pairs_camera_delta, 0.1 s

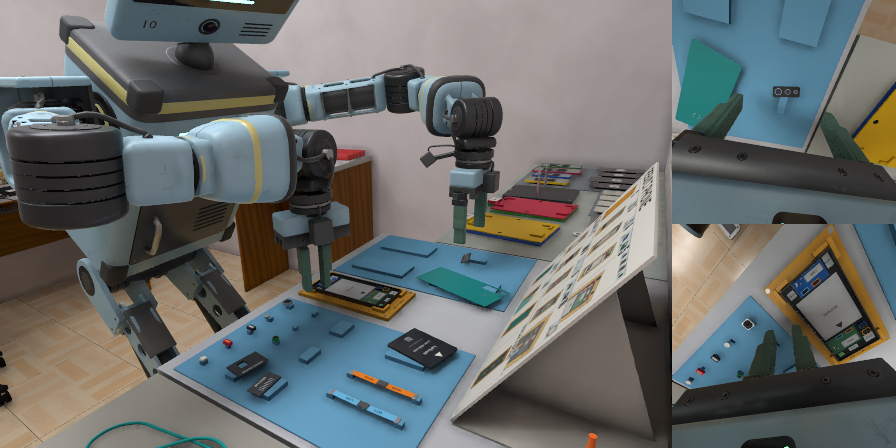R -32 93 705, 6 95 30, 89 -19 41, 21. L 258 9 835, 5 95 31, 58 -28 77, 100. Base. Camera 1098, -5 -95 -31

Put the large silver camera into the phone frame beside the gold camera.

R: position x=-27 y=+5 z=-3 rotation rx=-1.0 ry=-14.4 rz=-4.1 | L: rotation rx=-0.1 ry=+0.0 rz=-0.1
